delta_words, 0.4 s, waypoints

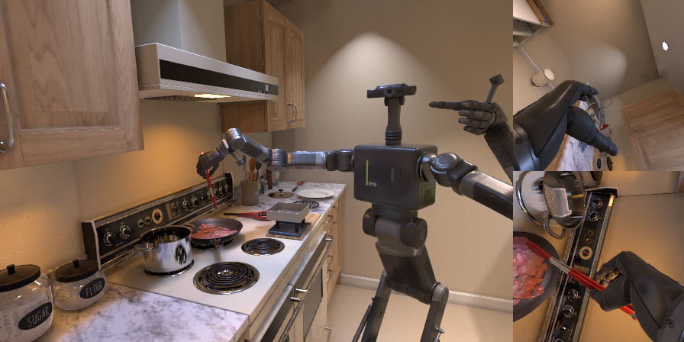R -232 239 1396, -29 70 65, -85 12 -51, 6, tips 16 33 123, 21 55 125, 4 53 123, -13 53 120, -27 51 108. L 464 -11 778, -98 -17 -8, -6 -11 99, 96, tips 15 12 123, 21 -106 124, 4 -106 125, -13 -107 122, -28 -104 102. Base. Camera 567, -1 16 99, 100 4 0

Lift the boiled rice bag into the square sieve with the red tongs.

R right 0 tipaway 0 close 6t500542477i498474486m501482488r501498499l500499500 L right 0 tipaway 0 B588569457
